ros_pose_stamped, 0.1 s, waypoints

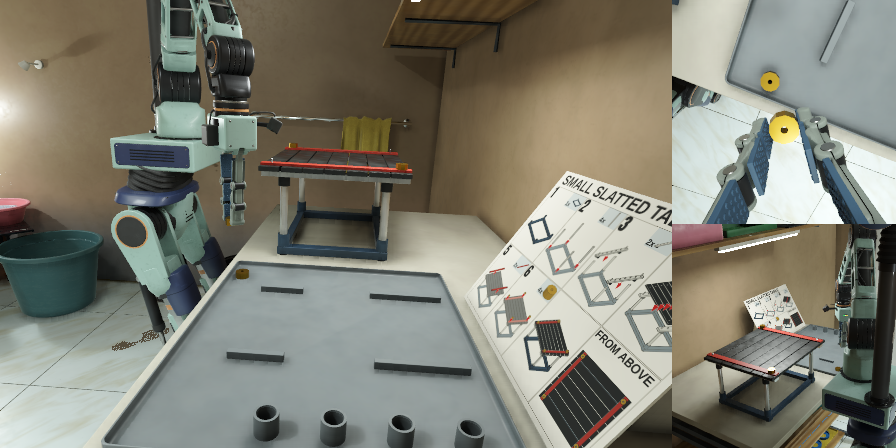R 286 -405 151, 0 -1 -100, 60 -80 0, 26. Base. Camera 505 -1170 362, -2 96 -28, 100 4 5
pose: {position: {x: 0.2863, y: -0.4046, z: 0.1508}, orientation: {x: 0.948, y: 0.319, z: -0.002, w: 0.003}}
gripper: {position: 0.0259}
base: {forward: 0.0000, left: 0.0000, turn_left: 0.000}

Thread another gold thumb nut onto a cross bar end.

pose: {position: {x: 0.2987, y: -0.3441, z: 0.1998}, orientation: {x: 0.853, y: 0.522, z: -0.002, w: -0.002}}
gripper: {position: 0.0162}
base: {forward: 0.0000, left: 0.0004, turn_left: 0.000}
